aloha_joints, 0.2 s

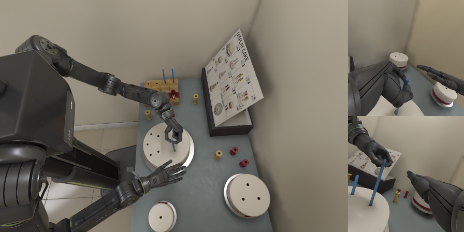R joints -30 27 -8 121 1 -15 42, 399 -187 186, 49 39 -78, 86 -10 49, 24, tips 47 87 62, 22 121 81, 4 126 89, -15 122 82, -33 103 71. L joints 22 12 -39 93 64 -54 19, 441 -99 241, -41 -69 -59, -86 51 0, 0, tips 15 -28 90, 16 -44 91, 5 -37 53, -8 -35 47, -17 -33 44. Torso joints 855. Base. Camera 446 -340 953, 4 46 -89, 97 -23 -7
[0.375, 0.212, -0.685, 1.630, 1.119, -0.947, 0.338, 0.00, 0.015, -0.028, 0.090, 0.016, -0.044, 0.091, 0.005, -0.037, 0.053, -0.008, -0.035, 0.047, -0.017, -0.033, 0.044, -0.532, 0.465, -0.138, 2.109, 0.025, -0.260, 0.731, 0.30, 0.047, 0.087, 0.062, 0.022, 0.121, 0.081, 0.004, 0.126, 0.089, -0.015, 0.122, 0.082, -0.033, 0.103, 0.071, 0.855, 0.000, 0.000, 0.000]

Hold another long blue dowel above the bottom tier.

[0.380, 0.222, -0.702, 1.615, 1.132, -0.923, 0.329, 0.00, 0.016, -0.034, 0.088, 0.017, -0.039, 0.088, 0.005, -0.037, 0.053, -0.008, -0.036, 0.047, -0.017, -0.034, 0.044, -0.531, 0.464, -0.139, 2.105, 0.024, -0.256, 0.731, 0.29, 0.047, 0.087, 0.062, 0.022, 0.121, 0.081, 0.004, 0.129, 0.086, -0.015, 0.121, 0.082, -0.033, 0.103, 0.072, 0.856, 0.000, 0.000, 0.000]
